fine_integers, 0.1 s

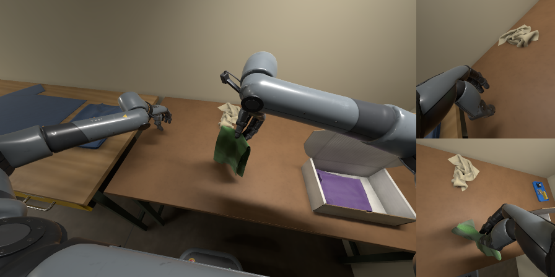R 493 -41 249, -32 29 -90, 70 -57 -44, 0, tips 15 36 124, 24 52 125, 6 52 125, -13 48 121. L 628 304 117, 4 -1 -100, -98 20 -4, 40, tips 17 -19 123, 26 -75 125, 6 -75 125, -15 -75 121. Base. Head 9 49. Camera 128 12 627, 65 10 -75, 15 -99 0
49324,-4134,24895,-24569,-11559,2422,0,1494,3605,12392,2387,5159,12477,560,5199,12502,-1261,4760,12131,62765,30387,11663,-19692,24191,-506,3995,1672,-1855,12325,2611,-7520,12467,560,-7479,12453,-1513,-7544,12132,0,0,0,1508,8517

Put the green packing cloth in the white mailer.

48903,-4803,24701,-25027,-9456,2069,0,1849,5616,11681,2282,4106,12048,560,4604,12192,-1215,4756,12129,62766,30384,11673,-19691,24187,-503,4010,1682,-1841,12326,2628,-7539,12464,560,-7486,12449,-1532,-7548,12128,2,-2,2,1513,8516
